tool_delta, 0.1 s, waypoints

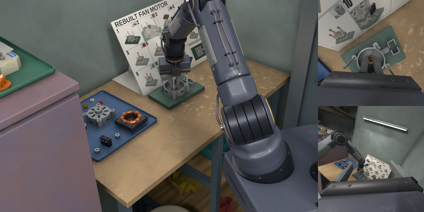R 431 368 1162, -94 7 32, 27 -39 88, 110. L 17 810 1283, -3 99 16, 99 1 12, 15. Base. Camera 857, -3 58 82, 100 5 0

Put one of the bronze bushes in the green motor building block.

R500500500 L500500501500500500510 B501500499
